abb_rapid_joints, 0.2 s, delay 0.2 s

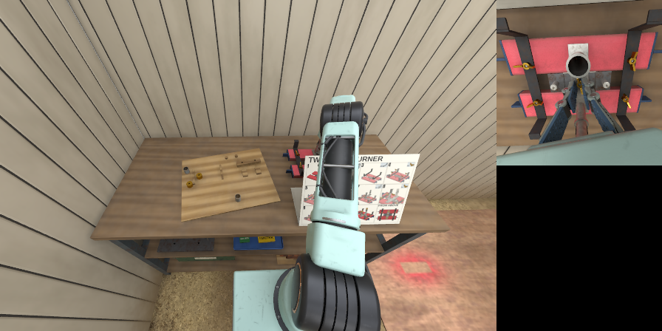R joints 16 69 -19 51 20 64 136, 641 -268 60, -1 1 -100, -20 98 1, 14. Torso joints 444. Base. Head -2 48. Camera -2 132 728, 66 -2 -75, -3 -100 0
MoveAbsJ [15.9,68.6,-18.9,50.8,19.8,63.7,136.3], vmax, fine, tool0;
g_MoveTo 13.8;
Set_torso [443.8];
Set_base [0.0,0.0,0.0];
Set_head [-1.9,48.4];

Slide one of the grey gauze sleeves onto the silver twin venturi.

MoveAbsJ [13.8,63.0,-19.0,57.1,19.1,63.1,134.7], vmax, fine, tool0;
g_MoveTo 38.0;
Set_base [0.0,-0.1,0.0];
